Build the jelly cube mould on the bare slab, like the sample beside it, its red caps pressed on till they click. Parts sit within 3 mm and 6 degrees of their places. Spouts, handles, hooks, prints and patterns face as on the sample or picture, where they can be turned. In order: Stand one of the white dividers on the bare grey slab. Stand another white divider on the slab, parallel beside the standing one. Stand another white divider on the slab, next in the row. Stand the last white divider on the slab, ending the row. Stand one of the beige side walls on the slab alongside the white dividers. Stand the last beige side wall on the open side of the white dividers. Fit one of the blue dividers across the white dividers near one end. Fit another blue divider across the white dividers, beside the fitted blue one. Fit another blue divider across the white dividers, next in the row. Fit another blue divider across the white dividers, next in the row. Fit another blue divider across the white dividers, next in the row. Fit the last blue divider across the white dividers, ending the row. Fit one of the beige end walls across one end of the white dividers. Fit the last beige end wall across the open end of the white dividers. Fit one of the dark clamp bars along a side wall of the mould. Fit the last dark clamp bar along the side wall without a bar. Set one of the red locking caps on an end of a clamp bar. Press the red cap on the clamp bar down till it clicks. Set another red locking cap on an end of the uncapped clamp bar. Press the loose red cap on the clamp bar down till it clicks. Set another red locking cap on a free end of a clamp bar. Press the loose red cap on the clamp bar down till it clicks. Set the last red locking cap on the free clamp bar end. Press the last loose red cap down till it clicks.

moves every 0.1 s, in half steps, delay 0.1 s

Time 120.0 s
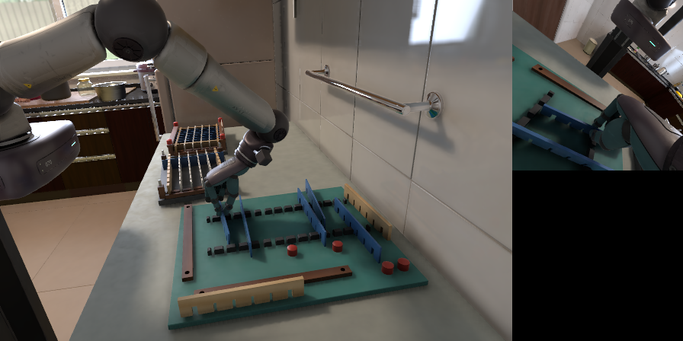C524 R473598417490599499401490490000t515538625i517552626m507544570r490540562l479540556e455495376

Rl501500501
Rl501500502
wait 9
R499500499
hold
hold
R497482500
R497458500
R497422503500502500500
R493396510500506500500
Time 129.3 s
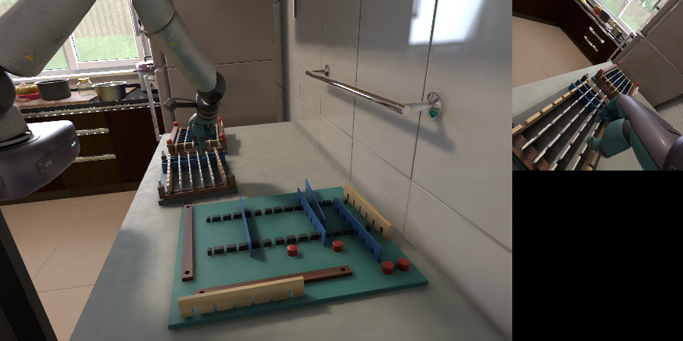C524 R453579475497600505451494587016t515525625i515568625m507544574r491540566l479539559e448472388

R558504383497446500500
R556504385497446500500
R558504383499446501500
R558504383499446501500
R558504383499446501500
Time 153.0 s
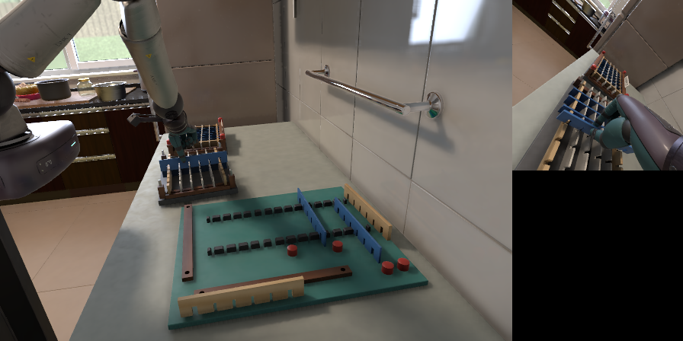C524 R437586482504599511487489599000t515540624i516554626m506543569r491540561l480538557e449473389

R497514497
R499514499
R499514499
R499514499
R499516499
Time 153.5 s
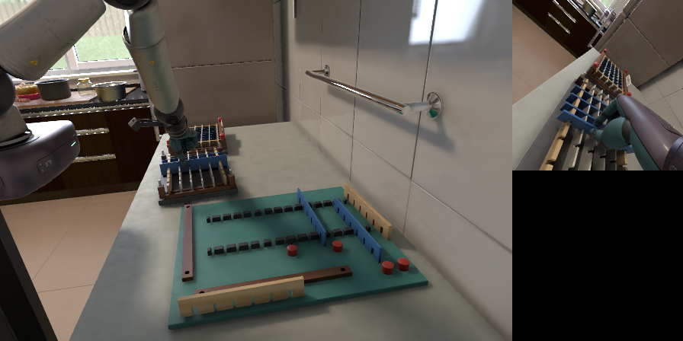C524 R437590482504599511487489599000t515540624i516554626m506543569r491540561l480538557e450476390

R499516499
R499514499
R499514499
R499514499
R499514499
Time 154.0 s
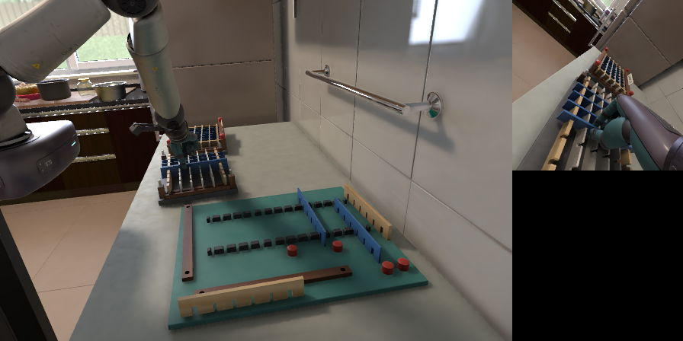C524 R437593482504599511487489599000t515540624i516554626m506543569r491540561l480538557e452479390

R499514499
R499510499
hold
hold
hold
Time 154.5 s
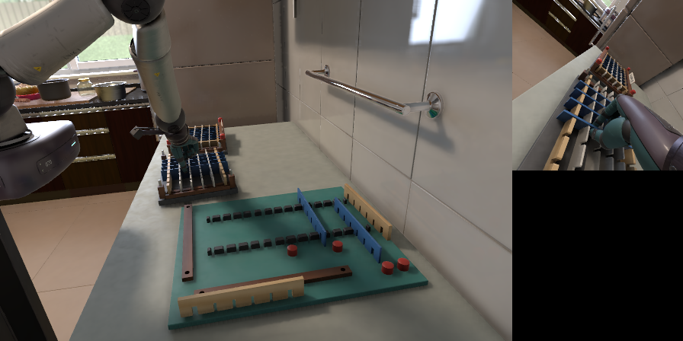C524 R437595482504599511487489599000t515540624i516554626m506543569r491540561l480538557e453482391

R497502497t501505498i501495498
Rt500501500i500499500
R500502497t500498500i500502500
R500498497t500496500i499504500
R500480497t500490500i499509499m500500501r500500501l500500501
R500454497500502500500t500484500i498522499m500500503r500500502l499500501
R508420491500506500500t500489500i498518499m500500502
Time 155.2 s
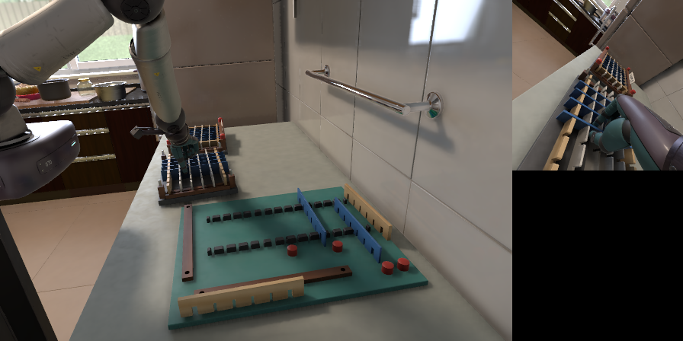C524 R437594482504599511487489599004t515533624i516559627m506543569r491540562l480538557e453481390

R521398481500512500500t501495500i500506499m500500502r499500502l500500501
R545412463500526503500m500500502r499500502
R568440444500538503500t500501500l500501501
R587472431499548504500i500498500m500500502r500500502
R596490423499552504500l500501501
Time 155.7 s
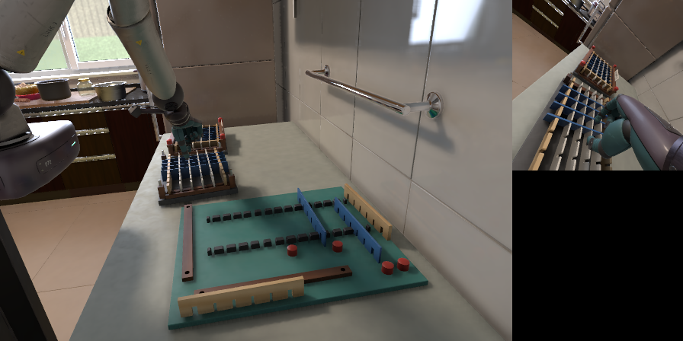C524 R444580477504599511501489599017t515525624i515569625m506543573r490540565l479539559e444467384

R598498422499554504500
R601500422500554503500m500501501e484496451
R599502423500554503500e485496458
R601504422499554501500e487496465
R599504421499554501500e487494476
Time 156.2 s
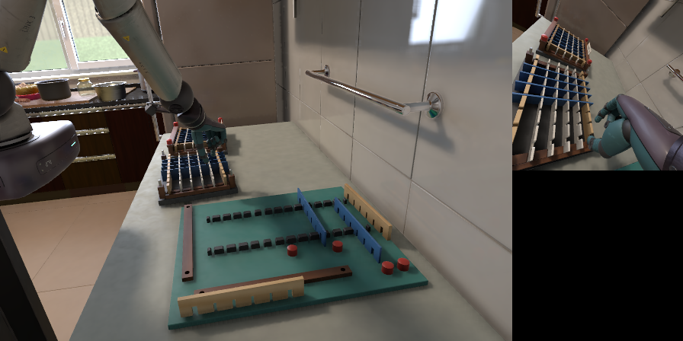C524 R463579462505599509536490593016t515525624i515569625m506544574r490540566l479539560e440464374

R601502422499554501500e488492483
R598502422499554501500e490492490
R599502423499556501500e493492499
R599502423500556500500e494492506
R601502422500556500500e499492513
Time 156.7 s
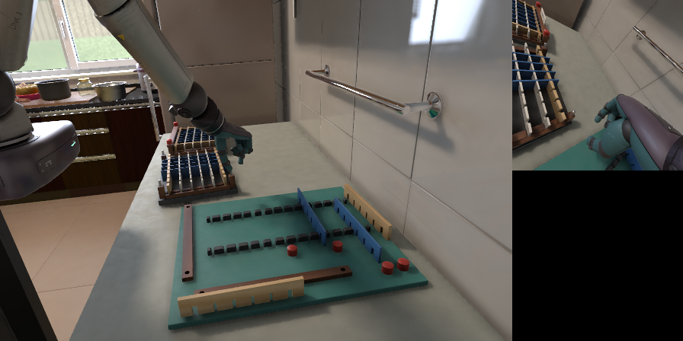C524 R482580447506600506566492574017t515525624i515569625m506544574r490540566l479539560e438463371

R599502423500554500500
R599502423500554500500
R599502423500554500500
R599502423500554500500
R599504423500554500500
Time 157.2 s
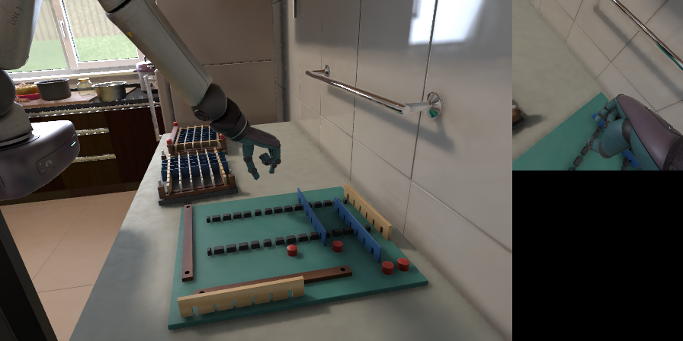C524 R501581433507600504589492546017t515525624i515569625m506544574r490540566l479539560e438462374

R598504425500554500500
R592510431501550499500
R584516436500546497500e523522551
R570528445500538497500e527532538
R553536457499530499500e529538528
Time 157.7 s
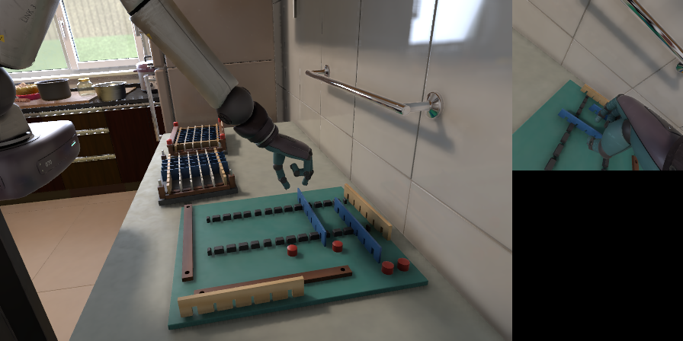C524 R519583419508600502599492514017t515525624i515569625m506544574r490540566l479539560e441463384

R536538471499520499500
R520538483500512500500
R508526491
hold
hold
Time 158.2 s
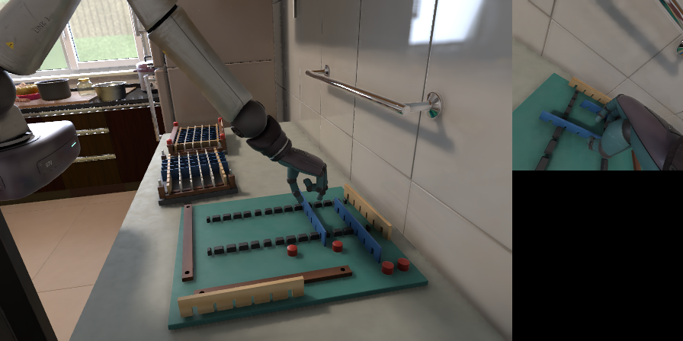C524 R526590414508600501600492503017t515525624i515569625m506544574r490540566l479539560e446470387

hold
hold
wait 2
R497512500500500497500t500505500i500495500
R497526500499502496500
R497540500t500505500i500495500
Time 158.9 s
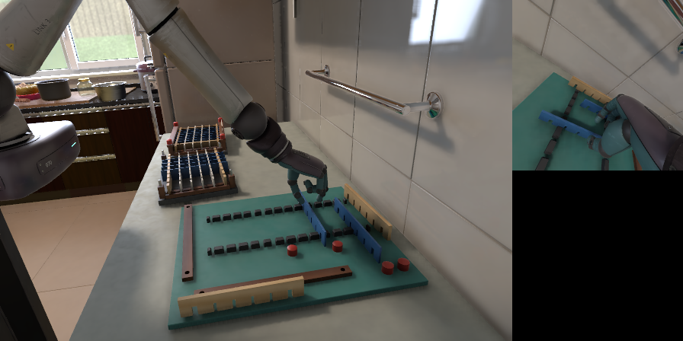C524 R526591414508600501600492503013t515527624i515567626m506544574r490540566l479539560e447470386

R499542499t500504500i500495500
R499532499t500504500i500495500
R499518499t500504500i500494500
Rt500504500i501494500
Rt500504500i501494500
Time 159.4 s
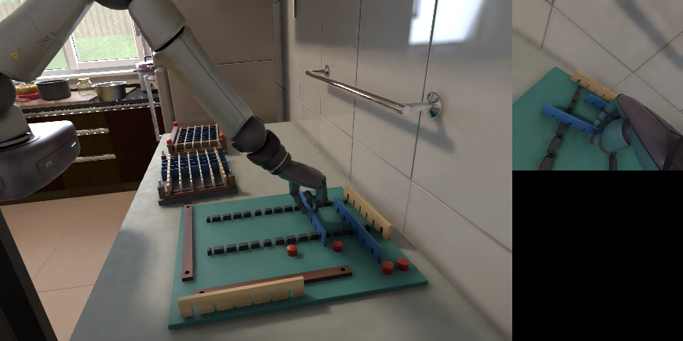C524 R526598414510600500600490502003t515534624i516559626m506544574r490540566l479539560e449477383

Rt500505500i501494500
Rt500505500i501495500
Rt500505500
Rt500503499i500495498
Rt501507497i501490497m500500497r500500497l500500498
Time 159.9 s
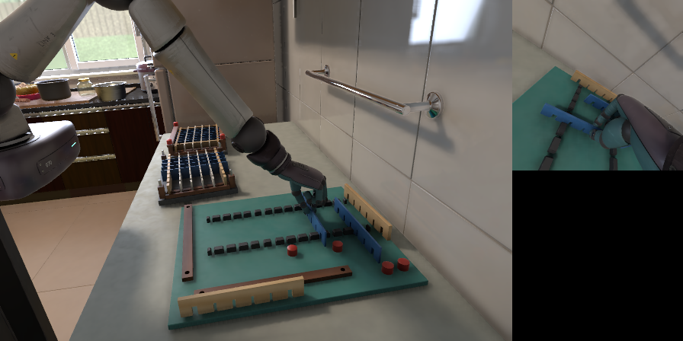C524 R526598414510600500600490502000t515538625i517554626m506544574r490540566l479539560e450477383

Rt501507497
Rt501509497i502490497m500500497r500500497l501500497
Rm500500497r500500497
Rm500500497l502499499
Ri501492497
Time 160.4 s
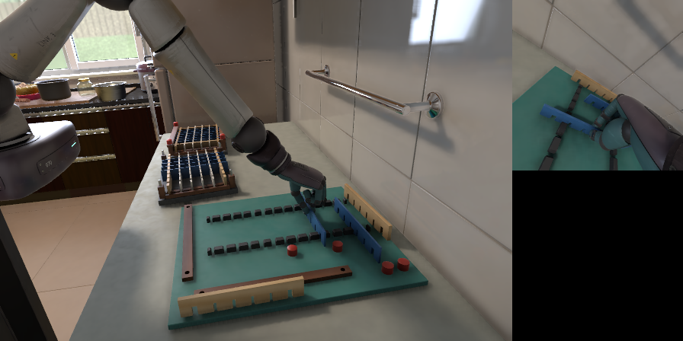C524 R526598414510600500600490502000t515538625i517551626m506544570r490540562l479539556e450477383

hold
Rl501500501
Rt501508498i501496499
hold
hold
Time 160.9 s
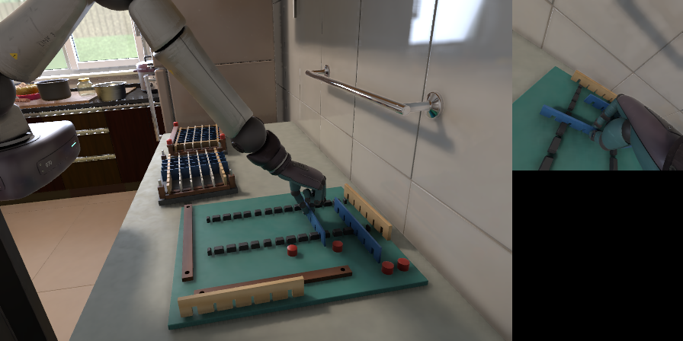C524 R526598414510600500600490502000t515537625i517551625m506544568r490540562l480539557e450477383

hold
hold
hold
R499478499
R497454500
R494416503500496500500
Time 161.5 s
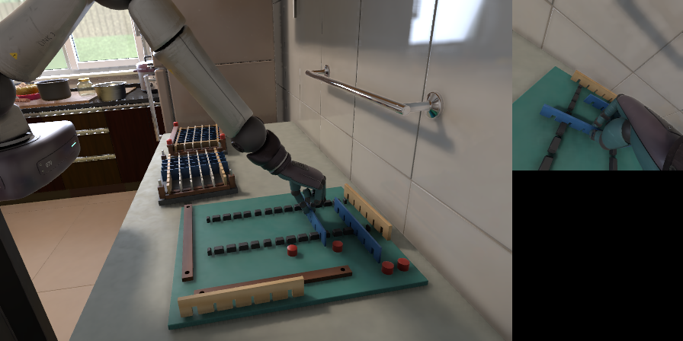C524 R526597414509600501600491502000t515538625i518552626m506544568r490540562l480539557e449476383

R486390509500492500500
R465390525500480500500e441410521
R443410542499466501500e443422498
R423442556497456503500e457448472
R413470564497450503500e470470459
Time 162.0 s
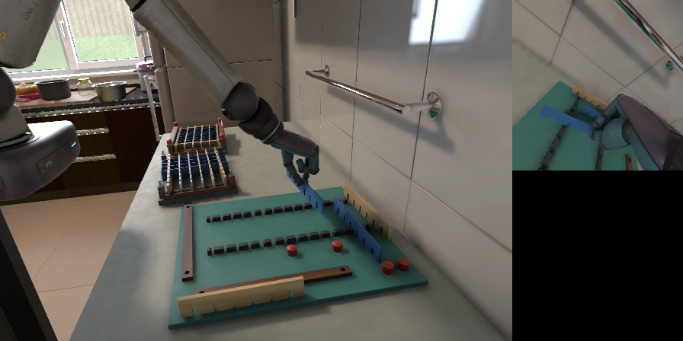C524 R521579418509600501599491513000t515538625i518552626m506544568r490540562l480539557e441462387

R408488567499446504500
R408496569500446503500
R408498569500446503500
R408498569500446503500
R408498569499446501500
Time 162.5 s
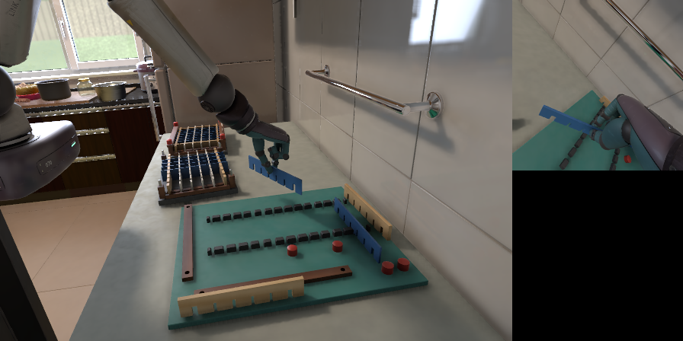C524 R504577432507600503589493546000t515538625i518552626m506544568r490540562l480539557e436458379

R406498568499444501500
R406498568500446503500
R408498567500446503500
R409498568501446501500
R408500569501444501500
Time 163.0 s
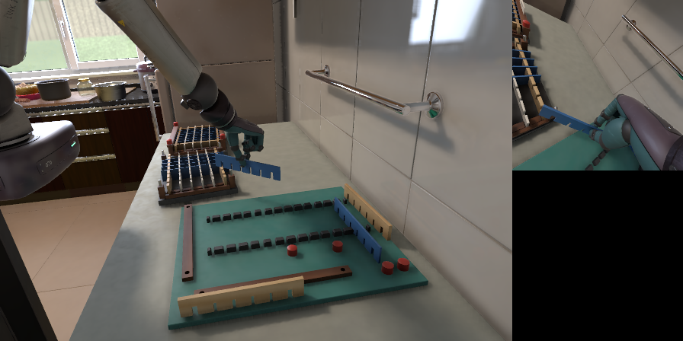C524 R486577445504600504567494574000t515538625i518552626m506544568r490540562l480539557e435458375

R408500569501446501500
R408500569501446501500
R408498569501446501500
R408498569501446501500
R408498567501446501500
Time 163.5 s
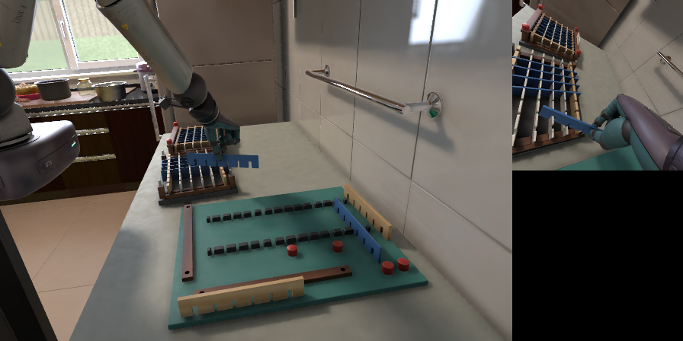C524 R469577459502600505537494593000t515538625i518552626m506544568r490540562l480539557e437460376

R408498567503446500500
R411500567503448500500
R416504561503450500500
R429514553503458500500
R443526542503466500500
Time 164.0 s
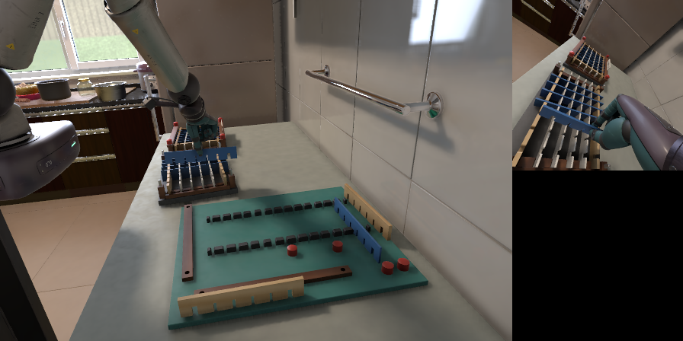C524 R452577472500600507503493600000t515538625i518552626m506544568r490540562l480539557e440463381

R462534527501478501500
R478536515
R490526504
R494514500
hold
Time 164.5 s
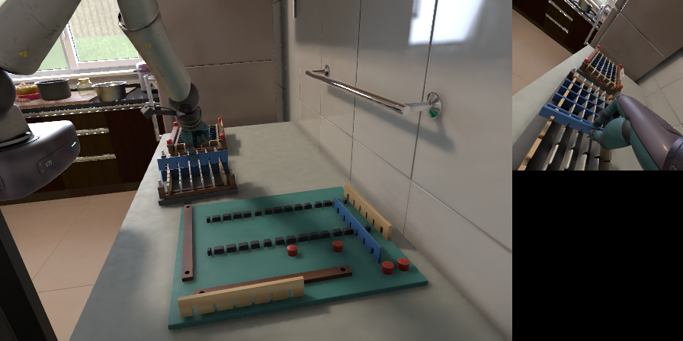C524 R446583476498600507490493599000t515538625i518552626m506544568r490540562l480539557e445469385

hold
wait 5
R499502499501500499500
R499506499501502499500
R499510499503506497500
R499512499
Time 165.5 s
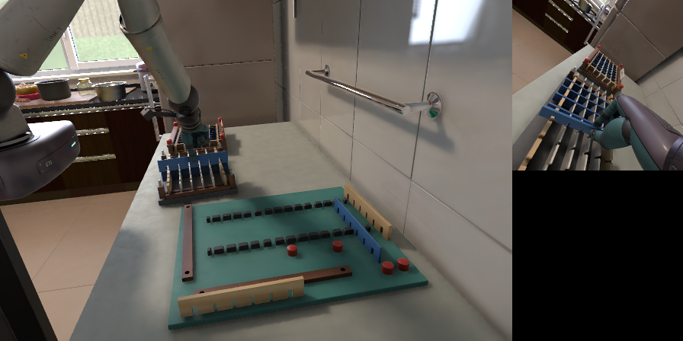C524 R446584476499600508491492599000t515538625i518552626m506544568r490540562l480539557e446470385

R499514499
R499514499
R499516499
R499516499
R499516499
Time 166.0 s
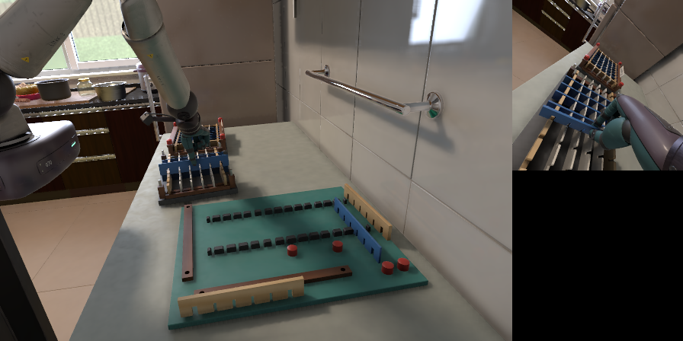C524 R446587477500600509493491599000t515538625i518552626m506544568r490540562l480539557e448473385

R499514499
R499514499
R499514499
R499514499
R499514499
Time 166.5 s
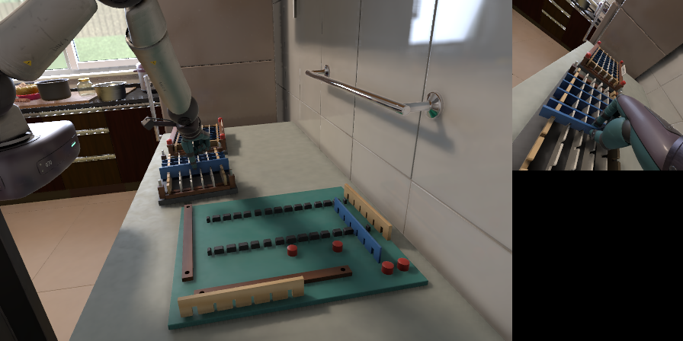C524 R446590477500600509493491599000t515538625i518552626m506544568r490540562l480539557e449476385

R497516497
R497516497
R497516497
R499514499
R499514499
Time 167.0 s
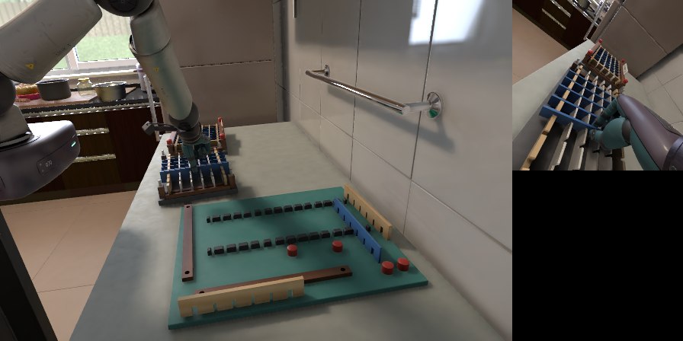C524 R446593477500600509493491599000t515538625i518552626m506544568r490540562l480539557e451479385

R499512499
hold
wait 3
R499500499t500504499i500497499
Rt500501500i500499500l500500501
R499502499t500498500i500502500l500500501
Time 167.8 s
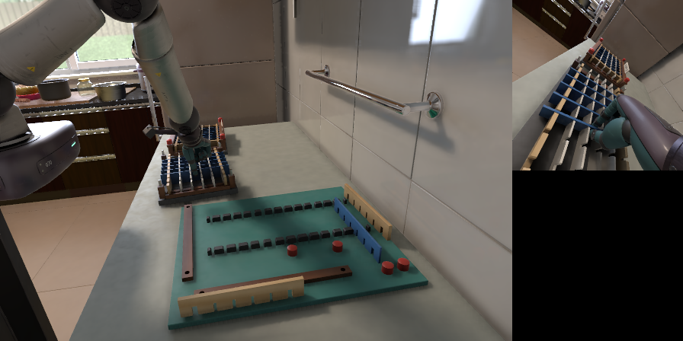C524 R446595477500600509493491599000t515537625i517552626m506544568r490540562l480539557e452481385

R499498499t500496499i500504500l501500500
R499480499t500491500i499511500m500500501r500500501l501500500
R500454497t500486499i498516499m500500503r500500502l500500501
R508420491500504500500t500492500i498512500m500500504
R521400481500510500500m500500502r500500502l500500501
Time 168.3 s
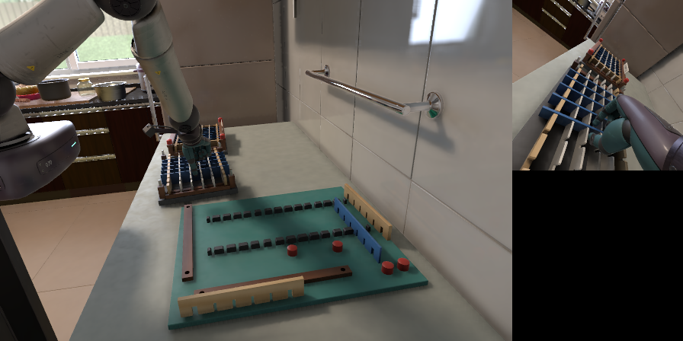C524 R446593477500600509493491599010t515528625i517562626m506544570r490540562l480538557e451479385

R550410460499524501500m500500502r500500502l500500501
R577438438499536501500m500500502
R601470419499546501500r500500502l500501501
R613488412499550501500
R617498408499552501500
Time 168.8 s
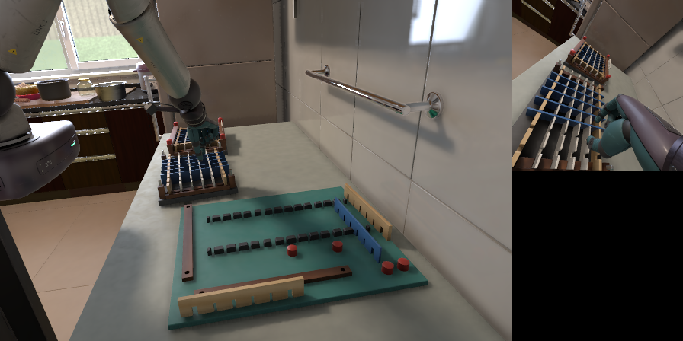C524 R456579469501600508508492599017t515525624i515569626m506544574r490540565l479539559e442466378

R617502408497554500500
R617502408497554500500
R617504408497554500500
R619502409499554499500
R619502409499554499500
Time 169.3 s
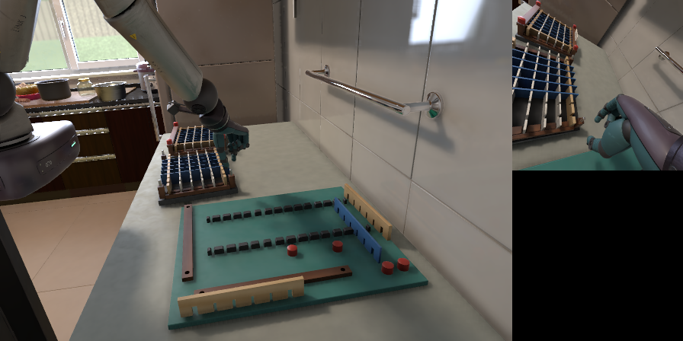C524 R479580452502600506542494590017t515525625i515569626m506544574r490540566l479539559e439464371

R619502409499554499500
R619502409501554499500
R619502409501554499500
R617502408501554499500
R617502408499554499500
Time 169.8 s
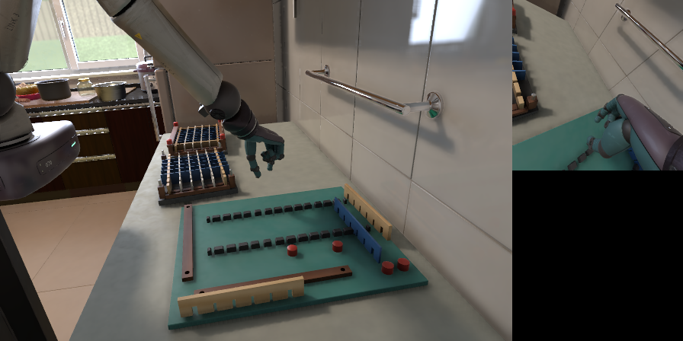C524 R502580434504600505571494570017t515525625i515569626m506544574r490540566l479539559e439465370

R617502408499554499500
R617502410500554497500
R617502410500554497500
R613502415500552497500
R608504418500548497500e532530584
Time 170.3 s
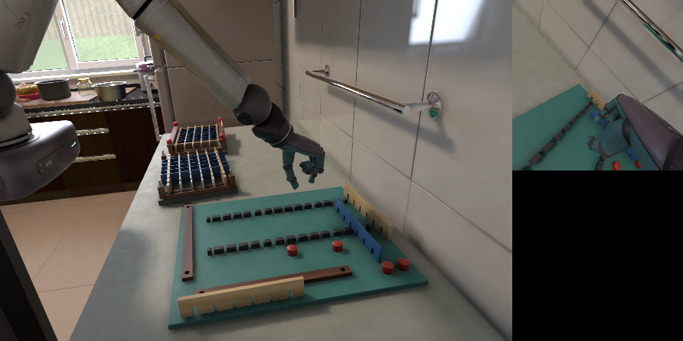C524 R525582417506600503591493541017t515525625i515569626m506544574r490540566l479539559e443466378

R596510426500544497500e534538583
R585516435501538496500e534546577
R570524448500532497500e532552562
R553532460500524497500e529554548
R534538474500516497500
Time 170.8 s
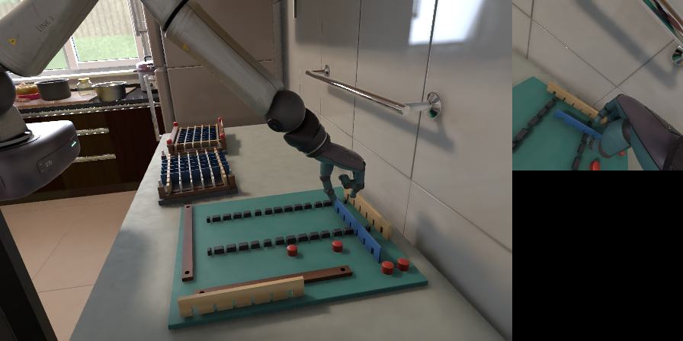C524 R543584403507600502599492513017t515525625i515569626m506544574r490540566l479539559e449473393

R518538484500510497500
R508528491
hold
hold
hold
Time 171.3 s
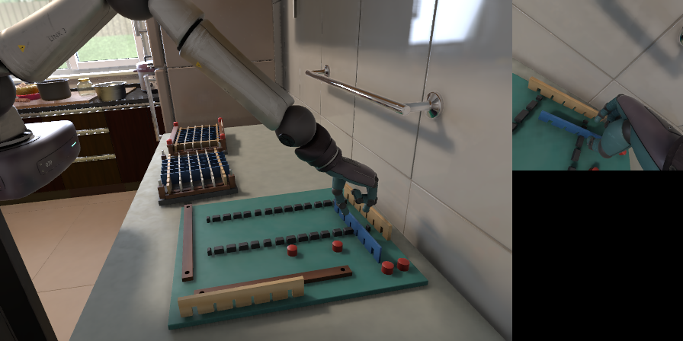C524 R548591399508600502599491506017t515525625i515569626m506544574r490540566l479539559e452480395

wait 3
R497510500t500506500i500493500
R496524501
R497536500500498500500t500505500i500493500
R497542500t500505500i501493500
R499532499t500504500i501493500
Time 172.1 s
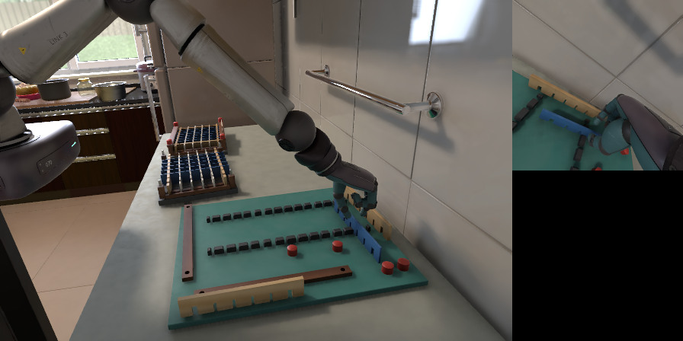C524 R548594400509600501599491506008t515530625i515562626m506544574r490540566l479539559e453482394

R497518500t500505500i501493500
Rt500505500i501493499
Rt500505500
Rt500505500
Rt500503499i500496499
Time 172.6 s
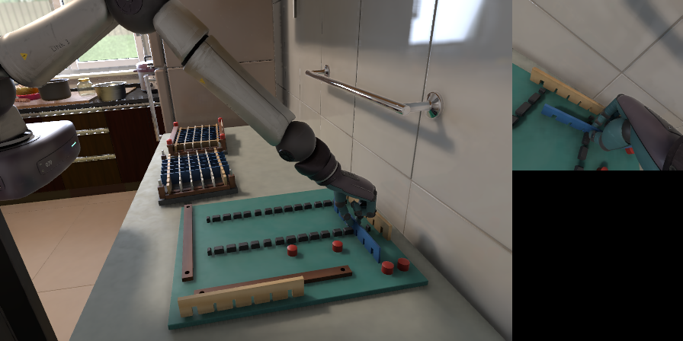C524 R548598399509600501599491506000t515536625i517553626m506544574r490540566l479539559e454485392

Rt500507497i501491497m500500497r500501498l500500498
Ri501490496r500500497
Rt501509497i502490496m500500497l501500497
Ri502491497m500500497r500500497
Rm500500497r500500497l501500498
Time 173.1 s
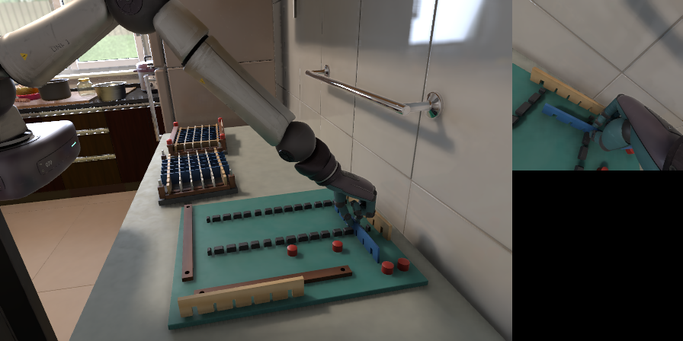C524 R548598399509600501599491506000t515537624i517551625m506544571r490540564l479539557e454485392

Ri501491497m500500497r500500497l500500498
Rm500500497l501499500
hold
Rm500500499l501500501
Rl501500501
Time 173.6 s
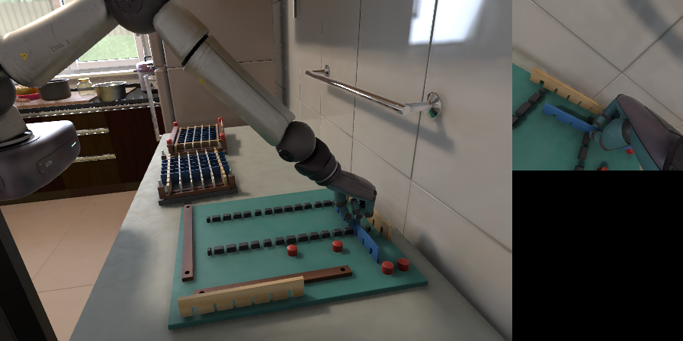C524 R548598399509600501599491506000t515537624i517552626m506544566r491540560l480539556e454485392

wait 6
R499476499
R497452500
R493414502500498500500
R480390509500494500500
R455392526499482501500
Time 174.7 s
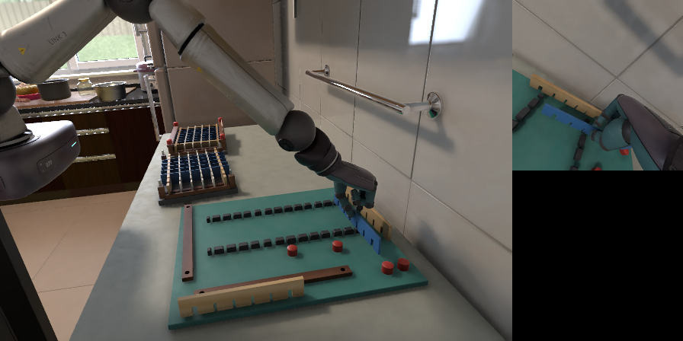C524 R548591400509600501599491507000t515537624i517552626m506544566r491540560l480539556e453481393

R426412548499468501500
R402446564497456503500
R389472574497448503500
R384486580499446501500
R383494581499444501500
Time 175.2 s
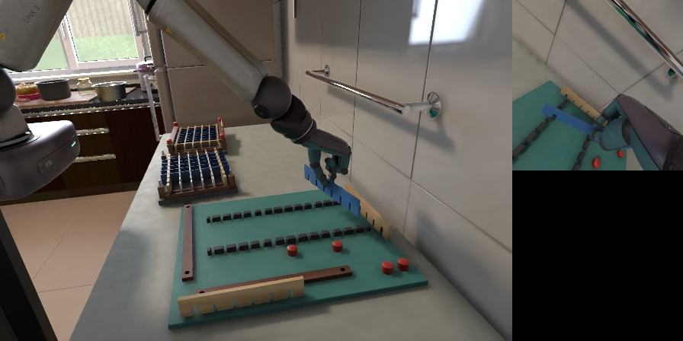C524 R533577409507600502595493529000t515537624i517552626m506544566r491540560l480539556e443465387

R380496581500444503500
R381498580500444503500
R380498581500444503500
R380498581501444501500
R380498581501444501500
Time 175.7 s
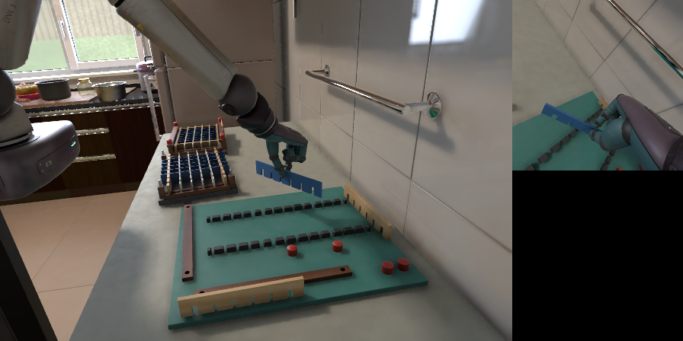C524 R511577425505600503579494561000t515537624i517552626m506544566r491540560l480539556e438462373

R381498580501444501500
R381498580501446501500
R381498580501446501500
R381500580501446501500e500498506
R381500580501444501500e504500513
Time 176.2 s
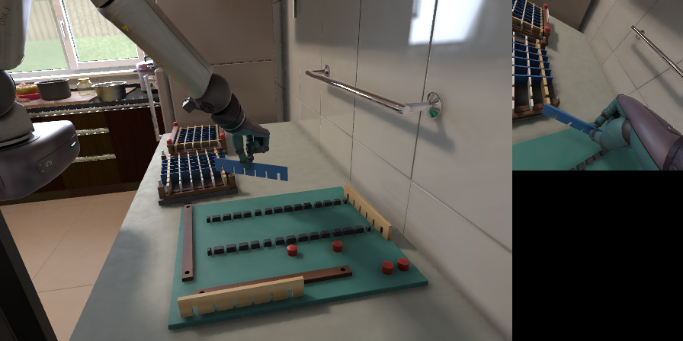C524 R488577441503600505552494585000t515538624i517552626m506544566r491540560l480539556e436462368

R380500581501444501500
R380498578501446501500
R382498578501446501500
R387498574503448500500
R395500568503452500500
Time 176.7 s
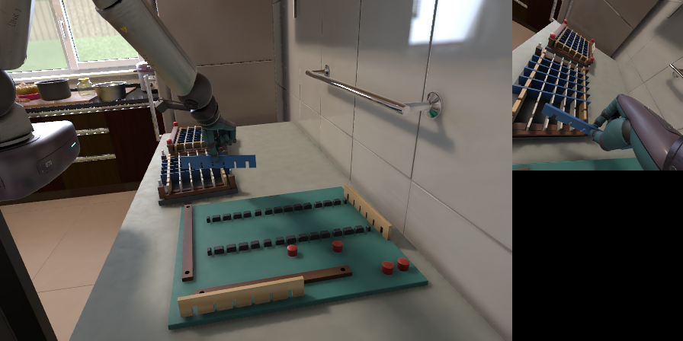C524 R466577456501600506518494598000t515538624i517552626m506544566r491540560l480539556e437462372

R406502560503458500500
R422514549503464500500
R438524541501472501500
R458534526501482501500
R476536513500490500500
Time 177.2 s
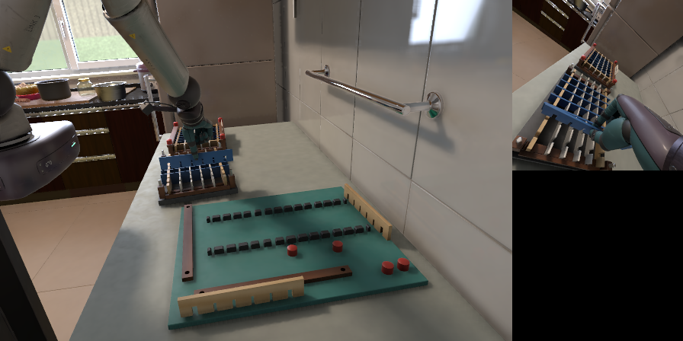C524 R450579467499600508493492599000t515538624i517552626m506544566r491540560l480539556e441464378

R487528504
hold
hold
hold
hold
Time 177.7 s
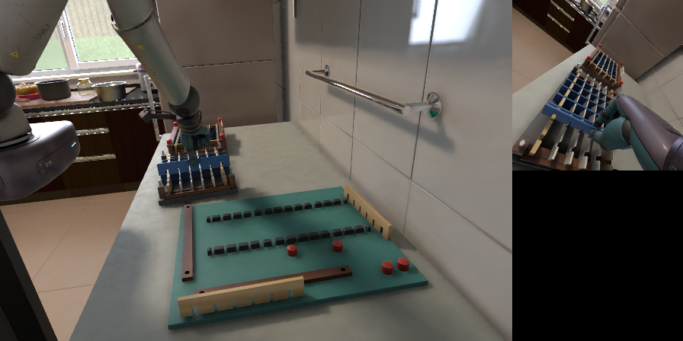C524 R448584468499600507490492599000t515538624i517552626m506544566r491540560l480539556e444469379

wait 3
R500500500500498500500
R499504501499496501500
R500510503
R499514501497496500500
R497514500
R497514500
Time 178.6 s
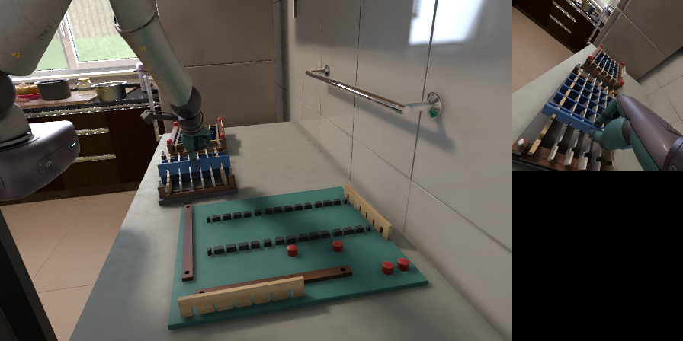C524 R448585469498600507488493599000t515538624i517552626m506544566r491540560l480539556e445469381

R499514499
R499516499
R499516499
R499514499
R499514499
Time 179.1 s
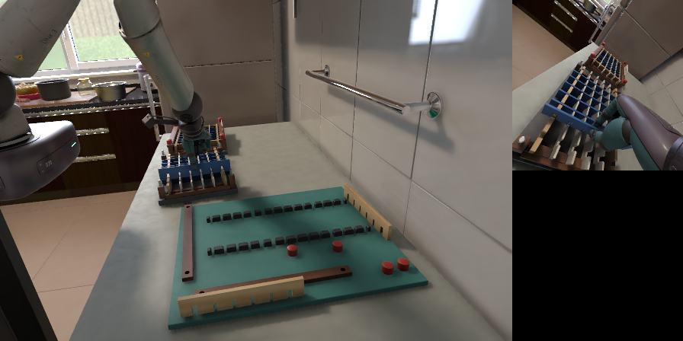C524 R448588469498600506488494599000t515538624i517552626m506544566r491540560l480539556e447472382

R499514499
R499516499
R499516499
R497516497
R497514497
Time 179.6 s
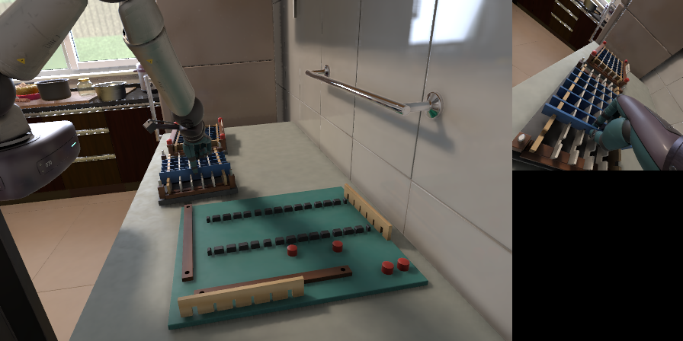C524 R448591469498600506488494599000t515538624i517552626m506544566r491540560l480539556e448474382

R499514499
R499514499
R499514499
R499512499
hold
